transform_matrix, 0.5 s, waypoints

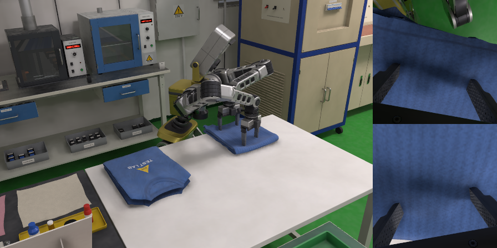R 368 -134 22, 0 0 -100, 29 96 0, 100. L 216 -28 22, 0 0 -100, 58 82 0, 100. Base. Camera 779 -1644 854, -41 80 -43, 90 44 -3
right matrix: -0.956 0.294 -0.001 0.368 0.294 0.956 0.002 -0.134 0.001 0.001 -1.000 0.022; gripper: 0.100
left matrix: -0.818 0.576 0.003 0.216 0.576 0.818 -0.002 -0.028 -0.003 0.001 -1.000 0.022; gripper: 0.100
base: 0.000 0.000 0.000

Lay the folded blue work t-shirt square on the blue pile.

right matrix: -0.954 0.299 -0.006 0.368 0.299 0.954 -0.005 -0.134 0.004 -0.007 -1.000 0.072
left matrix: -0.815 0.579 -0.003 0.216 0.579 0.815 0.003 -0.028 0.004 0.001 -1.000 0.072
